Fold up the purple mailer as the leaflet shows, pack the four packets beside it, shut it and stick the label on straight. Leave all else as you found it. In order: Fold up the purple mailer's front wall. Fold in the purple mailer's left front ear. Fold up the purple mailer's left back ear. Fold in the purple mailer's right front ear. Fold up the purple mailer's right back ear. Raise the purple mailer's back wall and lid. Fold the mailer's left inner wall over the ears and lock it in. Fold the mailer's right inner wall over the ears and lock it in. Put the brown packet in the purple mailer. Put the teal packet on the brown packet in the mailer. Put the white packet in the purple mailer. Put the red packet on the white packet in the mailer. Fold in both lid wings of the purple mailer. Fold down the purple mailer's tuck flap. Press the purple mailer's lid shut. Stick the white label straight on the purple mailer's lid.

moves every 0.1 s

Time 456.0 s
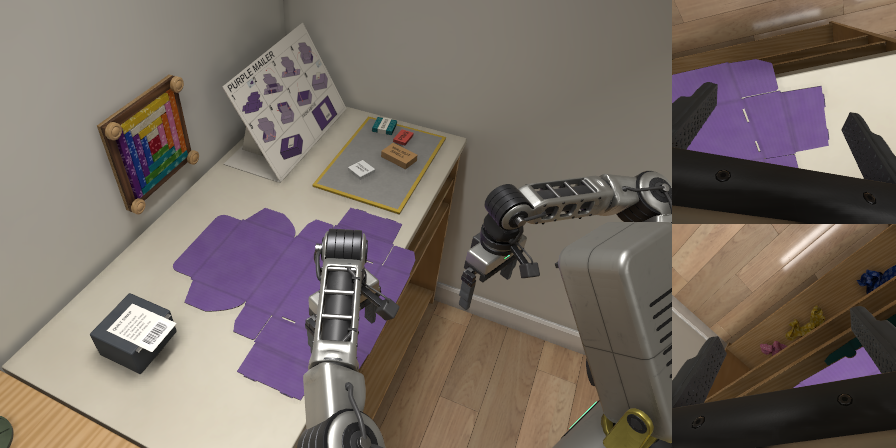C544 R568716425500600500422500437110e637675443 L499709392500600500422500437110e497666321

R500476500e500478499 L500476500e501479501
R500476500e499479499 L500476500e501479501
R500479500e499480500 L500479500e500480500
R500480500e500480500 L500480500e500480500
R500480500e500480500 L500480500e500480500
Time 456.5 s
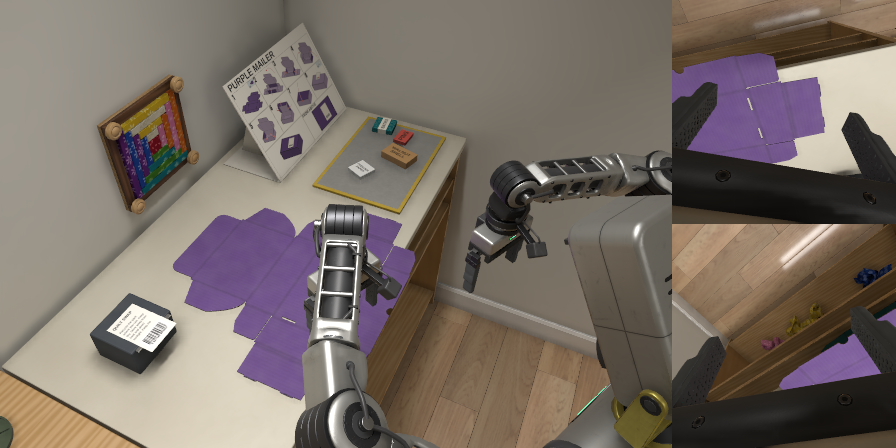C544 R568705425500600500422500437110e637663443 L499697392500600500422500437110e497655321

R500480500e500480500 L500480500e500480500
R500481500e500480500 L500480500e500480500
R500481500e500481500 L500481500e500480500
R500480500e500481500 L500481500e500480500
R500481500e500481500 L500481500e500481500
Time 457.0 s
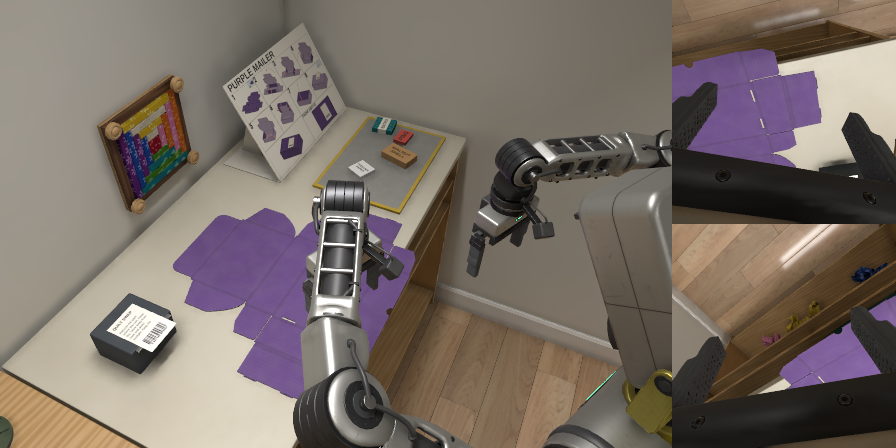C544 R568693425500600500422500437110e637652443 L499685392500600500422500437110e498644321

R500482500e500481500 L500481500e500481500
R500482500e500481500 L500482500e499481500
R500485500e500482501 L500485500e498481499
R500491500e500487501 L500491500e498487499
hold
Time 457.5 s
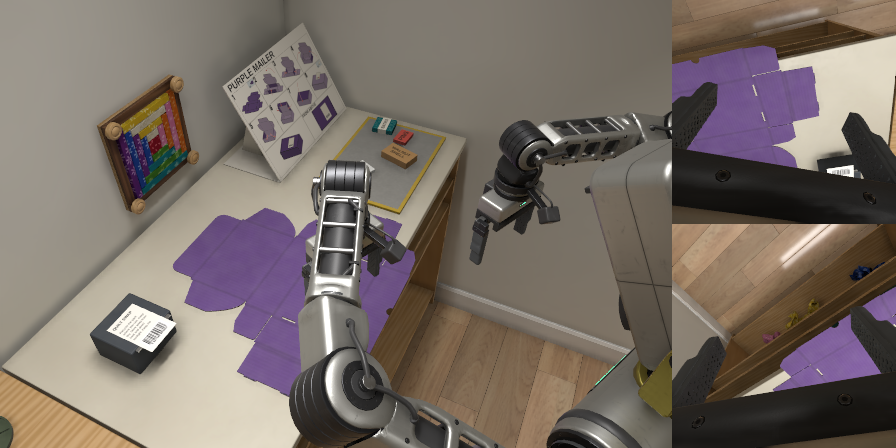C544 R568686425500600500422500437110e637643443 L499678392500600500422500437110e497634321

hold
L500500500
hold
hold
B500500498
B501500490
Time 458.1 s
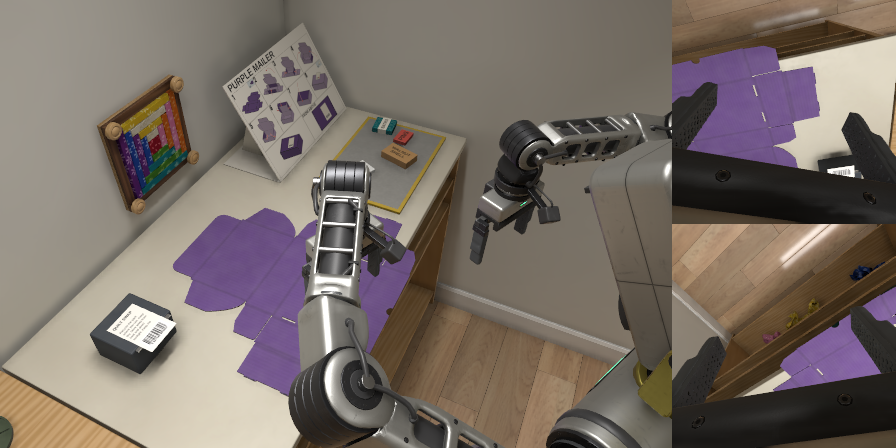C544 R569686425500600500422500438110e637643443 L499678392500600500422500438110e497634321

B503500479
B504500467
L501500502 B505500455
R501500500 B506500446
B507499438
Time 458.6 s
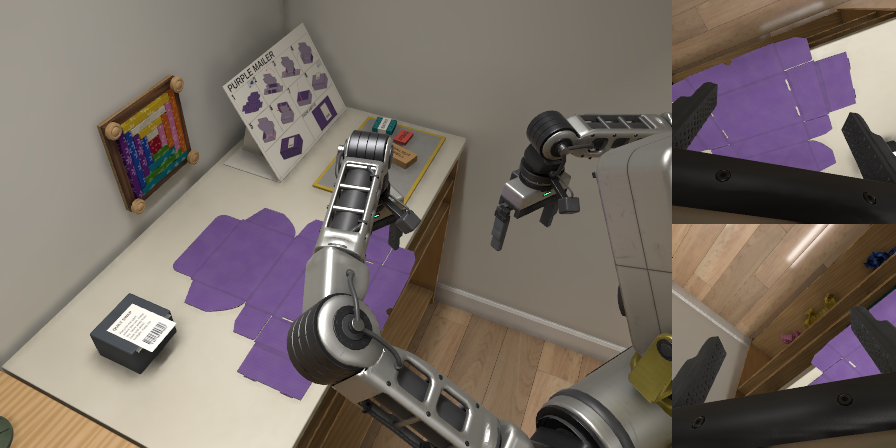C544 R583686432500600500413500451110e651643440 L509678412500600500413500451110e495634339

R501500501 B508499432
B509499427
B509500424
B509500422
B509499424
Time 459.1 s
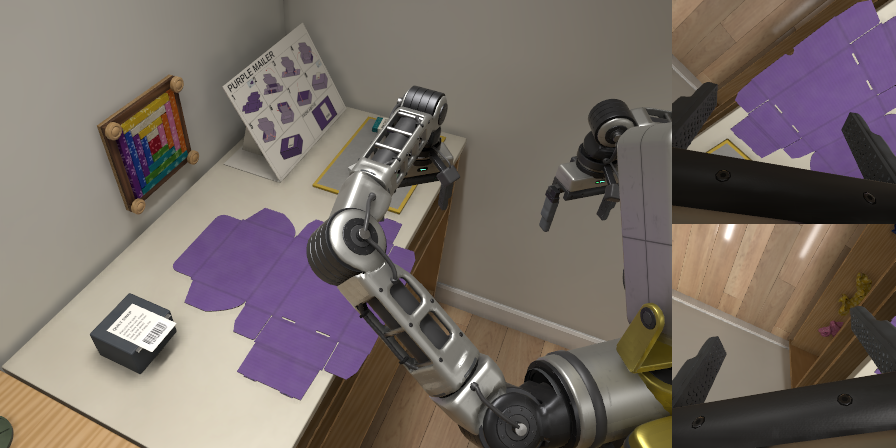C544 R610686440500600500403500477110e677643428 L533678441500600500403500477110e499634374

B508499427
B508499432
B507500438
B506500447
B505500456
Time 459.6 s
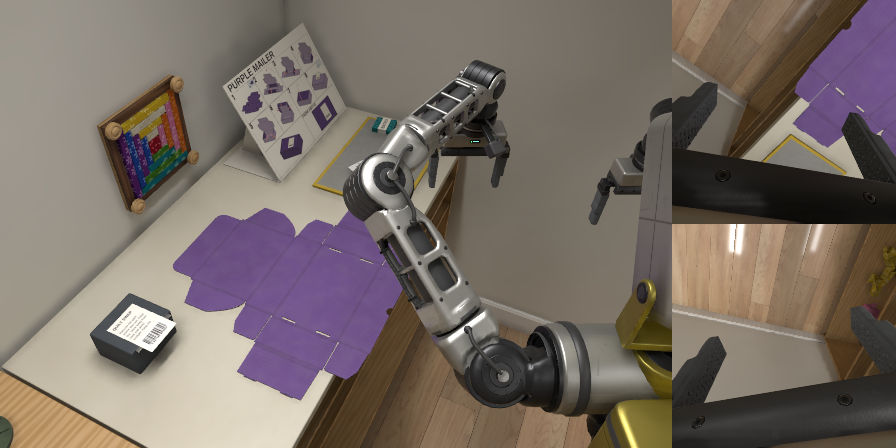C544 R631686440500600500400500499110e697643412 L557678458500600500400500499110e511634404

B504500467
R499500500 L499500500 B503500478
B501500490
R498500500 L498500499 B504500498
B513500502
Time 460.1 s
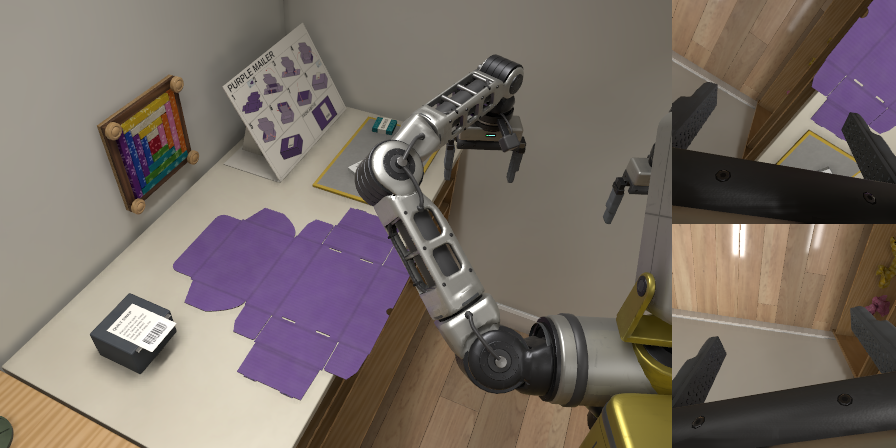C544 R638686440500600500400500506110e701643407 L565678463500600500400500506110e515634412

B526500503
B537500504
B546500504
L500500501 B554500505
B560500506
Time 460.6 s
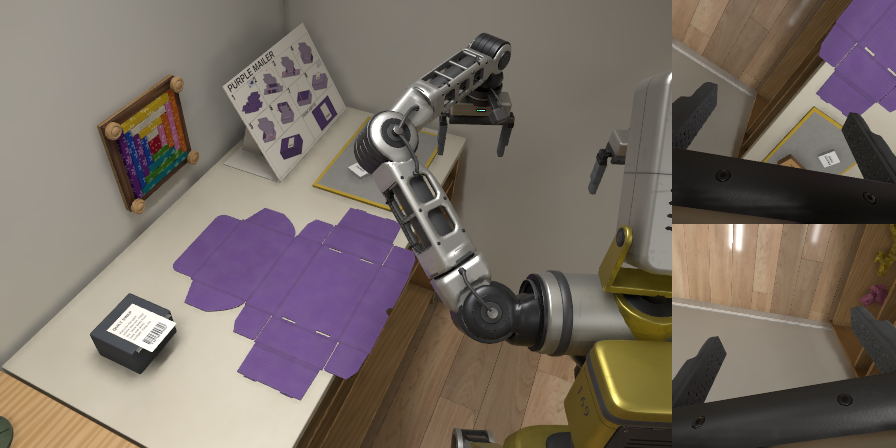C544 R638686464500600500400500505110e701643430 L564678486500600500400500505110e515634431

B563501506
B565501506
B565500506
B563500506
B559500506
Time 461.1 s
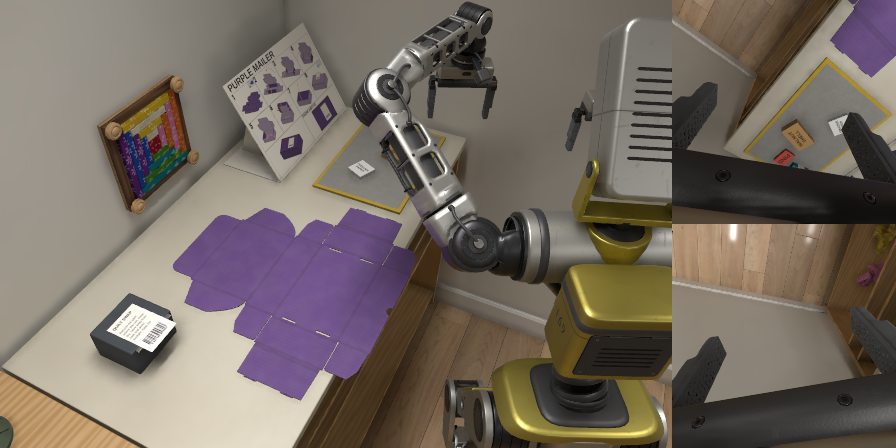C544 R637686497500600500400500503110e701643467 L563678518500600500400500503110e515634464

B553501505
B545500505
B535500504
B524500502
B513500501
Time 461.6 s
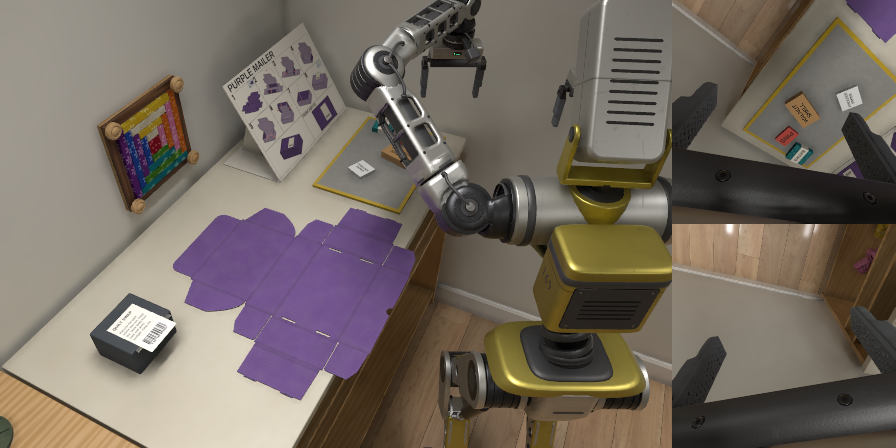C544 R636686521500600500400500501110e701643491 L562678540500600500400500501110e515634486

B504500502
B500500507
B499500514
B500500523
B501500531
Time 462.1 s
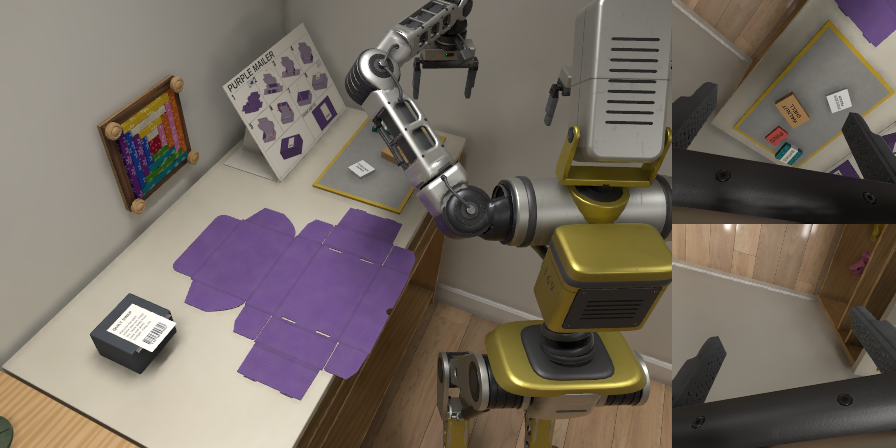C544 R631686522500600500400500496110e698643496 L556678537500600500400500496110e512634482

L499500500 B501500539
B500500546
R499500500 B500500553
L499500499 B500500559
B500500565
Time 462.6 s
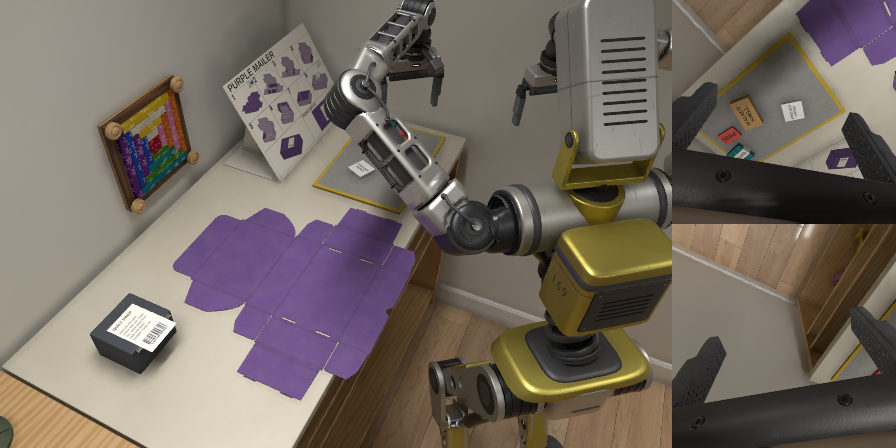C544 R611686525500600500403500476110e683643511 L534678525500600500403500476110e503635464

B500500570
B500500573
B500500576
B500500579
B500500581
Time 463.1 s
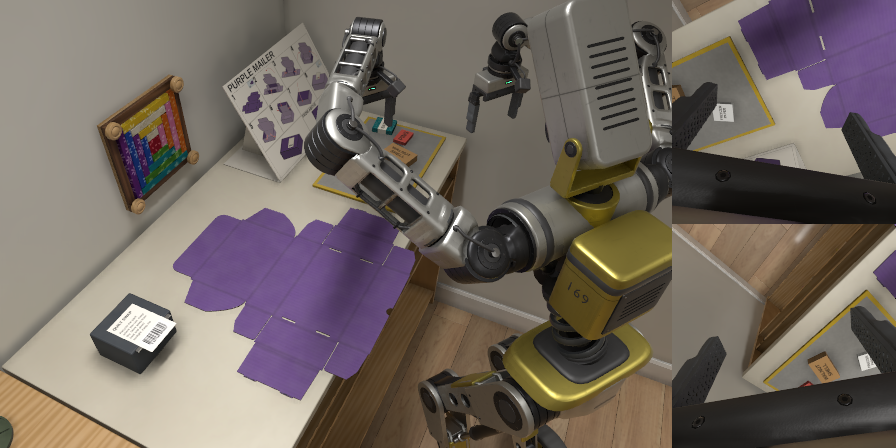C544 R585686522500600500412500452110e655643528 L511678502500600500412500452110e496635433

B500500582
B500500582
B500500582
B500500580
B500500577
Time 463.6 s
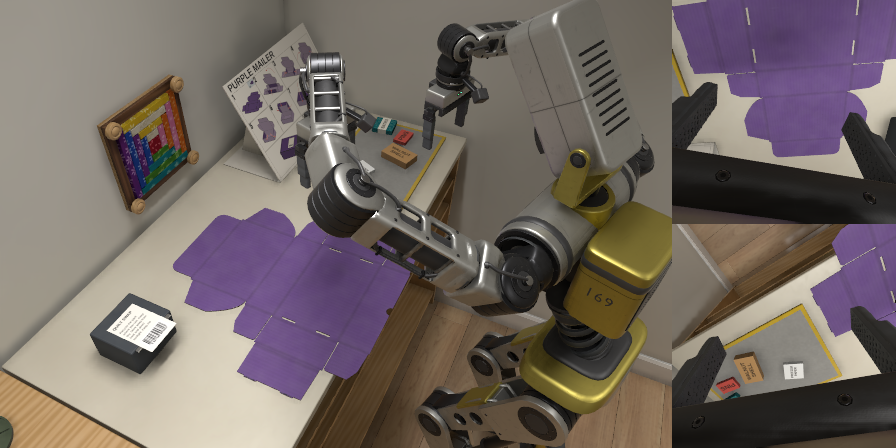C544 R556686510500600500431500427110e621643538 L491678468500600500431500427110e499635397

B500500573
B500500569
B500500565
B500500560
B500500553
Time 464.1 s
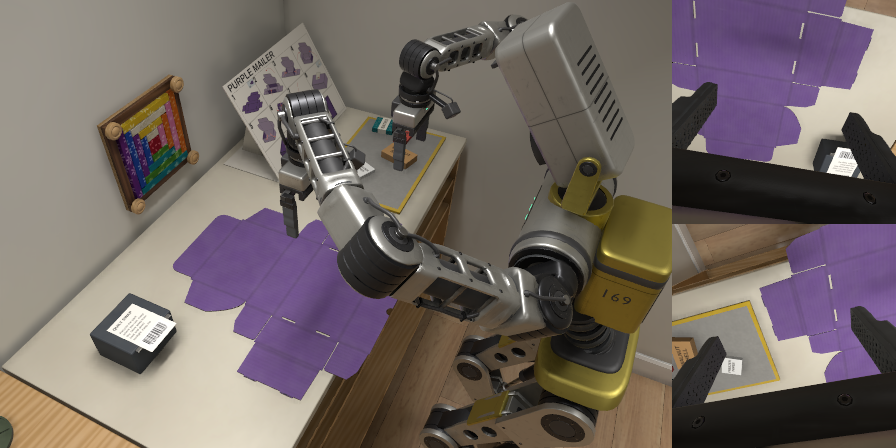C544 R535686493500600500452500412110e591643537 L484678437500600500452500412110e509635370

B500500546
L500500501 B500500539
B500500532
B500500524
B500500516
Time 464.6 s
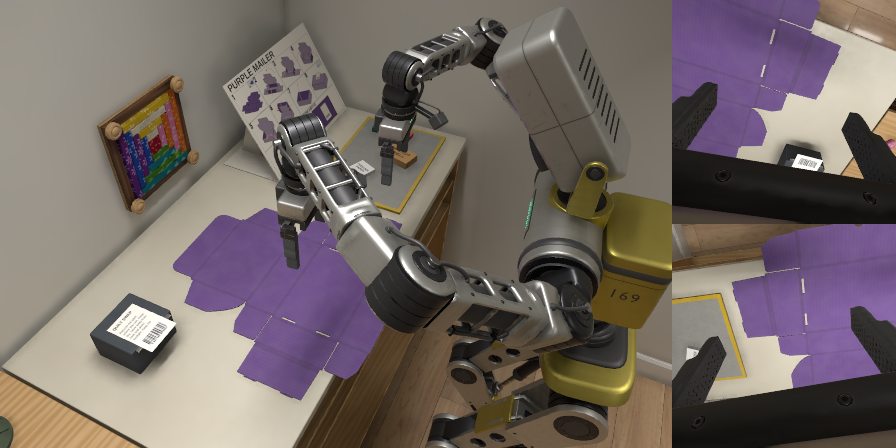C544 R526686482500600500465500406110e576643534 L483678418500600500465500406110e518635357

R501500501 L500500501 B500500507
hold
hold
hold
L500500500
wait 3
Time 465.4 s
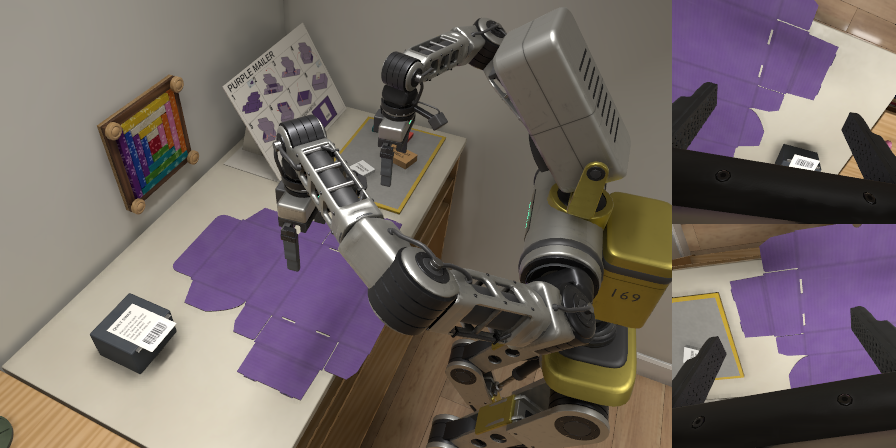C544 R526686482500600500466500406110e575643533 L483678418500600500466500406110e519635356

hold
L500502501
L500504501500500499500
L501507502501500498500
L501510503
L501512504502501498500e493511499
